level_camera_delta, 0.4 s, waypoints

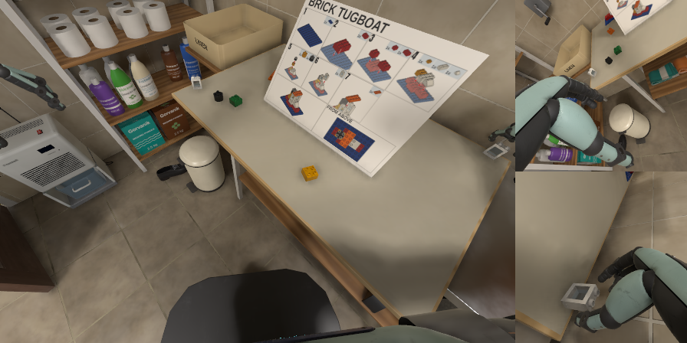R 668 393 343, 40 89 24, -51 0 86, 32, tips 13 8 105, 13 69 105, 5 37 62. L -338 208 222, 0 100 0, -40 0 -92, 74, tips 12 4 105, 18 -83 106, 3 -82 105. Base. Camera 1338, 1 84 54, 100 -1 0

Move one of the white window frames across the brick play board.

R505512503500500500491t500505500i500492500m500500500 L500500500500500500501t500500500i500500500m500500500 B500500500
